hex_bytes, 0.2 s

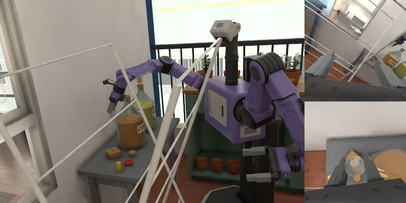R -276 504 1432, -45 89 9, 20 0 98, 39. L 284 526 813, -97 12 22, 16 -39 91, 94. Base. Camera 780, -3 32 95, 100 9 0

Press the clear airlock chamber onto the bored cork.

8998D55E386A80A746B19800800800800800800000800800800
